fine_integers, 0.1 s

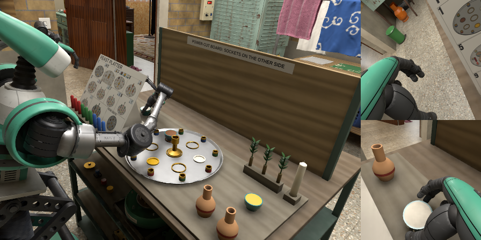R 652 103 48, -32 47 -82, 82 57 0, 63, tips 15 7 125, 24 86 126, 6 85 125, -10 40 66, -21 39 59. L 410 456 203, -1 0 -100, -98 -17 1, 67, tips 15 -6 125, 24 -88 126, 6 -88 125, -10 -40 66, -22 -39 60. Base. Camera -71 -927 620, 61 65 -45, 75 -66 7
65225,10287,4848,-11904,-22886,-3769,6342,1514,708,12479,2362,8623,12573,602,8477,12550,-981,4041,6579,-2104,3941,5920,40999,45595,20274,24048,-20171,-80,6700,1506,-591,12459,2371,-8772,12557,584,-8809,12525,-999,-4010,6609,-2165,-3940,5987,0,0,0

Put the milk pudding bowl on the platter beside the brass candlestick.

65221,10284,4395,-11911,-22887,-3762,5769,1513,1001,12479,2362,8281,12573,602,7990,12550,-983,4040,6578,-2076,3941,5930,40986,45593,20285,24036,-20197,-85,6726,1520,-638,12452,2327,-8819,12556,586,-8828,12527,-1007,-3949,6612,-2146,-3938,5999,-6,-9,2
